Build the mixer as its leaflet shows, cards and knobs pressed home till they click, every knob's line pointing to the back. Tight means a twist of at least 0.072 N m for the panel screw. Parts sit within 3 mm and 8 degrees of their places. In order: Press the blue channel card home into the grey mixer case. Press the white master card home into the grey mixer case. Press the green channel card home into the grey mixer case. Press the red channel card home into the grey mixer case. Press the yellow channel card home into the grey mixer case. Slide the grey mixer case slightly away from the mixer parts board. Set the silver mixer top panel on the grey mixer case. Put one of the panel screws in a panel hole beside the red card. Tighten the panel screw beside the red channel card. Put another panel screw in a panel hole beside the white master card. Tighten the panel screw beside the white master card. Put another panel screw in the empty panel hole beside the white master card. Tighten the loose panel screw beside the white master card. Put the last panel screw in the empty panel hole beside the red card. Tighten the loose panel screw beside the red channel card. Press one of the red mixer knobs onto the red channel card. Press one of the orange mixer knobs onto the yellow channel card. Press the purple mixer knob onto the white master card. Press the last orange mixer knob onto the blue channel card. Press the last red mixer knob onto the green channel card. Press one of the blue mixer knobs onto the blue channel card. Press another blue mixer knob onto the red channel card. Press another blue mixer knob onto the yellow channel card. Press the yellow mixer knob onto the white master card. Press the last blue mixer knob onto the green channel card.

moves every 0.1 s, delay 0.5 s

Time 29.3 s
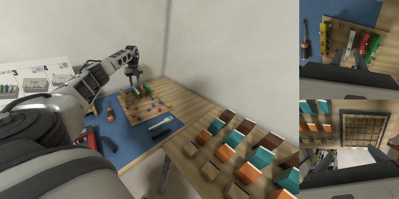C538 R616558207500600500577500436110e596521140 L471590401500600500588500548038e445542334 E540537

L500508500
hold
hold
L500499500501500500463
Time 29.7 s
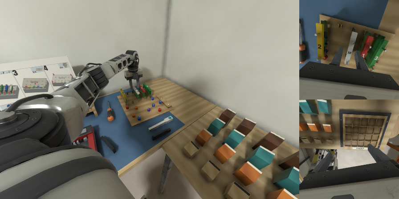C538 R616558207500600500577500436110e596521140 L471597400500600500588500548038e444545334 E540537

hold
hold
hold
hold
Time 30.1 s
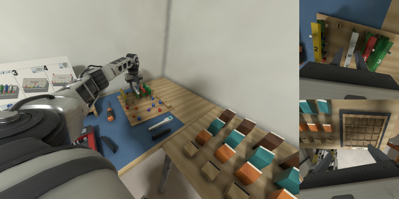C538 R616558207500600500577500436110e596521140 L471600400500600500588500548038e444547334 E540537

hold
L499489500
L499476500
L499461500
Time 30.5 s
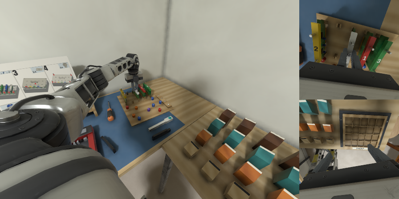C538 R616558207500600500577500436110e596521140 L471600400500600501588500548015e443547333 E540537

L500452499
L498448492499501500500
L494451483
L488469470499501499500
L483489459499502499500
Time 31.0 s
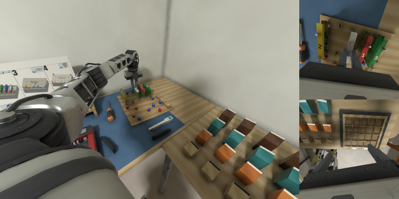C538 R616558207500600500577500436110e596521140 L470591400500600501588500548015e443543334 E540537

L480500450499503500500e443502477
L478500443498503500500
L476501437498503499500
L475501435498503499500
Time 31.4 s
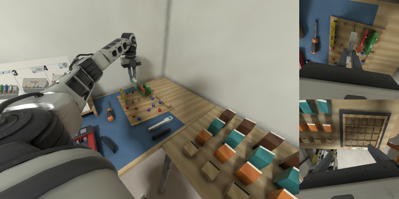C538 R616558207500600500577500436110e596521140 L469572395500600500588500547015e440538334 E540537

L476500434498503499500
L476500435497502499500
L476500435497502499500
L475500435498503499500e468486442
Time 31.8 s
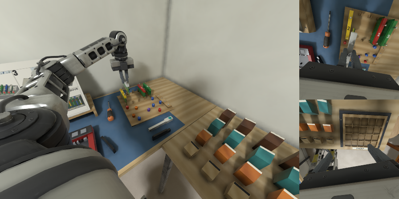C538 R616558207500600500577500436110e596522140 L458571370500600500590500543015e411537320 E540537

L476500436498503499500e473493440
L477501439498503499500
L480501447498503499500
L485500460
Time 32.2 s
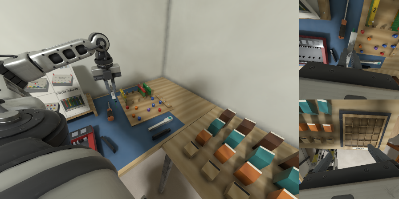C538 R616558207500600500577500436110e596522140 L449571346501600498591500541015e396532305 E540537

L491500475
L496500489499501500500
hold
hold
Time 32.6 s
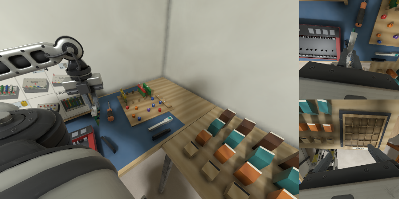C538 R616558207500600500577500436110e596522140 L438572317502600496593500536015e383528273 E540537

hold
B497500502
B487500511
B472499525
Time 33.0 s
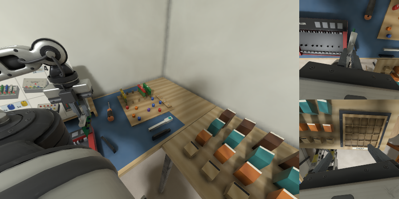C538 R616558207500600500577500436110e596522140 L436572311502600495594500535015e382528265 E540537

R498499499 B458498539
L498499498 B448498547
R500500500 B444498551
B445498549
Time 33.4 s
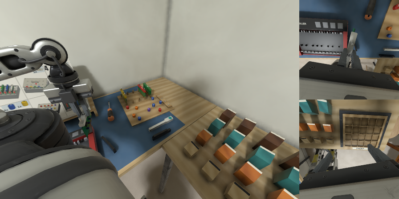C538 R616558207500600500577500436110e595522140 L436572311502600495594500535015e383528266 E540537

B453498543
B465499532
B481499518
R501501501 L502500502
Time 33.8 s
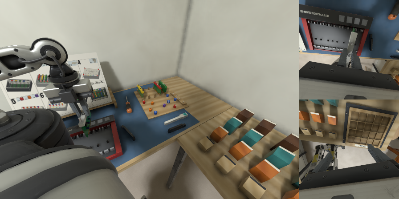C538 R616558207500600500577500436110e596522141 L436572311502600495594500535015e382528265 E540537

hold
hold
hold
hold
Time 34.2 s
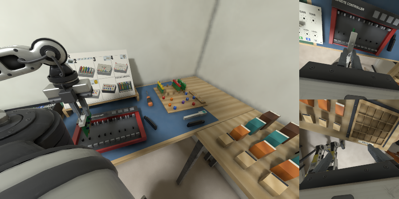C537 R616558207500600500577500436110e597522141 L436572311502600495594499535015e384528267 E540537

hold
hold
L488500501
L473500503
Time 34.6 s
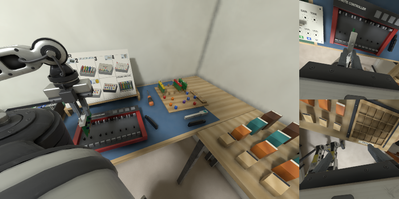C538 R616558207500600500577500436110e596522140 L436572311502600495594500535015e382528265 E540537

L456500504
L444500505e501507467
L437500505
L436500506
L437500513e501500495
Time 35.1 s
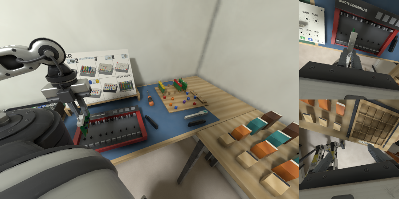C538 R616558207500600500577500436110e596522140 L433572311502600495594500535015e382528264 E540537

L440500524e498501511
L443500533e497498526
L445500537e498490534
L446500538e501483537
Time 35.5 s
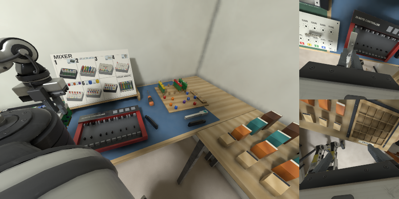C538 R616558207500600500577500436110e596522140 L405572314503600495594499535015e383530249 E540537

L446500538e503488542
L450502536e505497545
L457506532e506503546
L472516522
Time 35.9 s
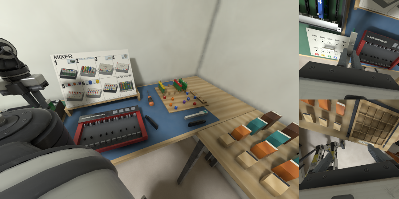C538 R616558207500600500577500436110e596522140 L381572326503600494594499535015e382529257 E540537

L486525512
L496526505
L500522502
L501513501
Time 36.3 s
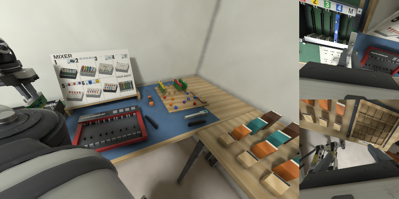C538 R616558207500600500577500436110e596522140 L362573338503600494594499535015e383526271 E540537

hold
hold
hold
hold
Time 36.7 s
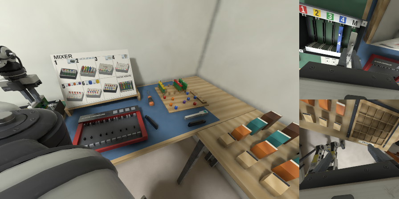C538 R616558207500600500577500436110e596522140 L356584343502600495594500535015e385530280 E540537

hold
L501499501
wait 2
L500500500
hold
L500501500
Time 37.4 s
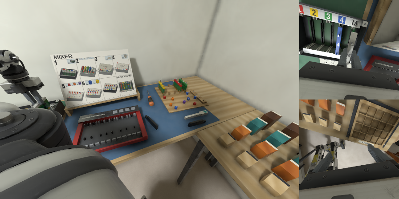C538 R616558207500600500577500436110e596522140 L356585343502600495594500535015e384530280 E540537

L500504499
L501508499501499500500
L500509499
L500507499
L499504501
L499502502
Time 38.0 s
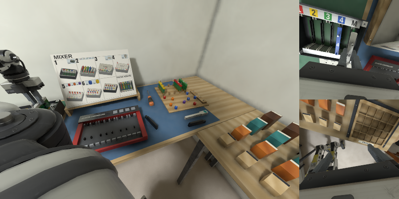C538 R616558207500600500577500436110e596522140 L356585343502600495594500535015e384530280 E540537

L500504500503500501500
L501508498505500502500
L501516498504500502500
L501523499e499509495
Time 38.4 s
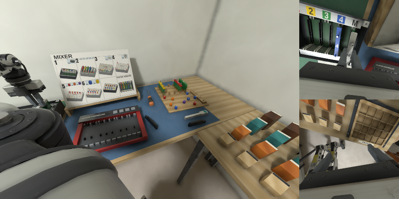C538 R616558207500600500577500436110e596522140 L356589343502600496593500536015e384531279 E540537

L500524500e500511499
L500520500
L500517500
L500520500
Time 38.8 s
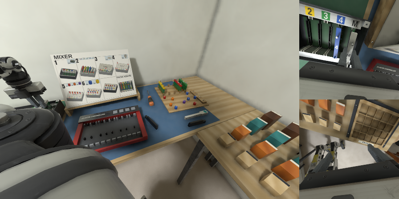C538 R616558207500600500577500436110e596522141 L356591343500600500593500536015e384531277 E540537

L500518500
hold
hold
L500508499
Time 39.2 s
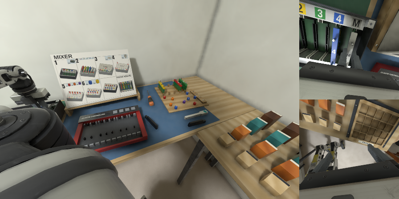C537 R616559207500600500577500436110e595522141 L356600343499600501593500536015e383535276 E540537

L500500499
L500498499
L500498500499500499520
hold
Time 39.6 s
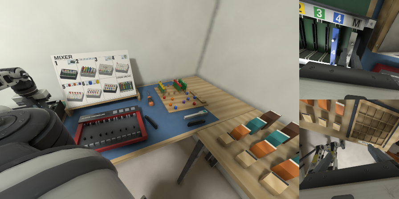C537 R616559207500600500577500436110e595522141 L356600343499600502593500536015e383535277 E540537

hold
hold
L500497499
L500487499
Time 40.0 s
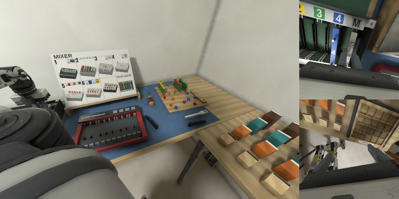C538 R616558207500600500577500436110e596522140 L356599342499600502593500536015e383534275 E540537

L500474500
L500459500e500491499
L501449500
L504446497
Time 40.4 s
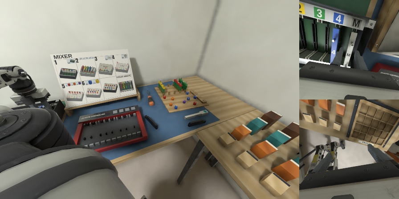C538 R616558207500600500577500436110e596522140 L356598342500600501593500536035e383534276 E540537

L510448493500499500503
L527461483
L543476473499499500500e497494464
L553489466499498500500e498499457
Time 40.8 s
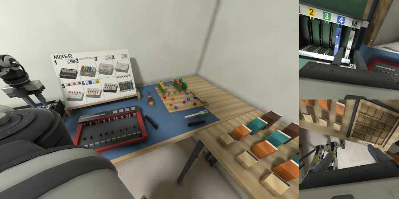C538 R616558207500600500577500436110e596522140 L356583342500600501593500536035e383530275 E540537

L557497464500498499500e500501457
L559500463500498499500e502502462
L560500465500498499500e503502470
L561501476499496499500e501502485
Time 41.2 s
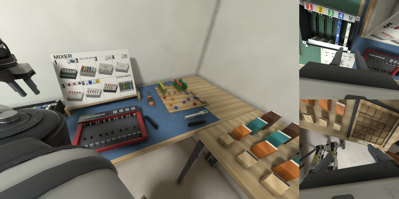C538 R616558207500600500577500436110e596522140 L364567337500600501593500536038e383524270 E540537

L563502489499495498500
L565502503499495499500
L567501511499495499500
L568501515500494499500
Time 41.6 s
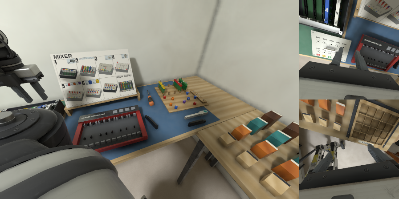C538 R616558207500600500577500436110e596522141 L388564323499600501592501539038e383523253 E540537

L568501515500494499500e505497561
L569501514500494499500e511504569
L568501511500495499500e518512573
L565501506499495499500
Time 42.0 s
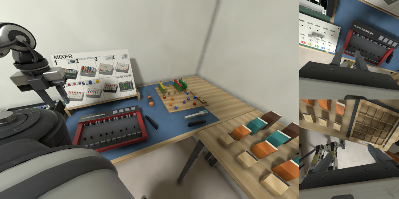C538 R616558207500600500577500436110e596522141 L415565320499600501589501545038e383523254 E540537

L562500502500495499500
L559500498500495499500
L558501493500495499500
L559501490500495499500e562533554
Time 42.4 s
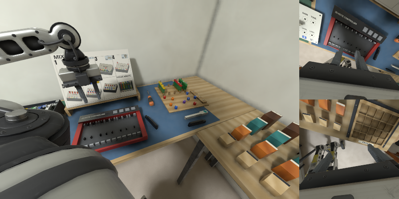C538 R616558207500600500577500436110e596522140 L443564326499600501585501553038e386520279 E540537

L562500487500495499500e566516544
Re499499500 L564499484500495500500e567501534
L563500482500495500500e561488527
Re499498499 L555500484500495499500e551480516
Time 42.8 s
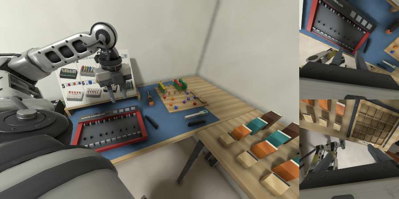C538 R616558207500600500577500436110e596522140 L472565325499600500581500559038e407537316 E540537

L540500489500496499500e535482508
L525501493e520488504
L511501497e509494501
hold
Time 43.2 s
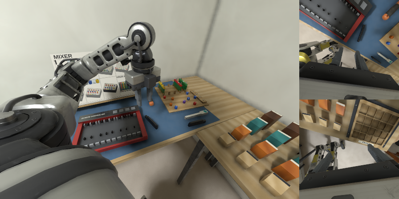C538 R616558207500600500577500436110e596522141 L499564319499600500576500565038e435539332 E540537

hold
hold
B501500496
B501500489
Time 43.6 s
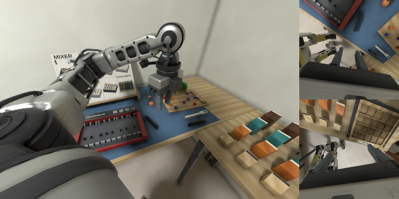C538 R616558207500600500577500436110e596522140 L511565316500600501574500567038e445534335 E540537

B502500479
R500500499 B503500470
L501500500 B503500461
B504500453
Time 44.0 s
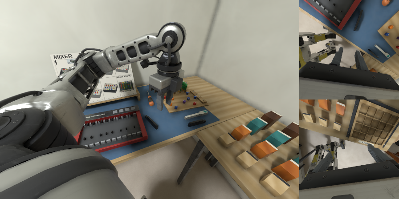C538 R616558207500600500577500436110e596522140 L511565316500600500574500567038e445533335 E540537

R500500499 B504500445
B505500438
B505499432
L501500499 B506499427
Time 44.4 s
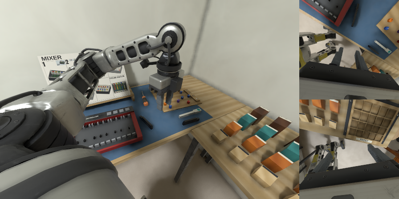C538 R616558207500600500577500436110e597522142 L511565316500600500574500567038e443534334 E540537

B507499423
R500500499 B507500420
B506500418
B506500417
